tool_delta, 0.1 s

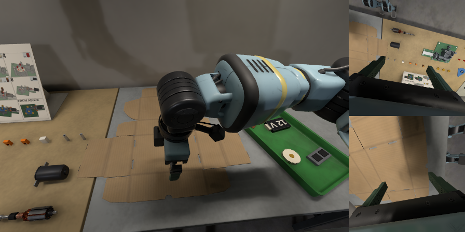R -7 370 216, -8 99 11, 9 12 -99, 110. L -465 109 163, 0 100 0, -100 0 -9, 110. Base. Head -5 46. Camera 496, 0 72 69, 100 0 0

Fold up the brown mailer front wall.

R511511502495506501500 L500500500
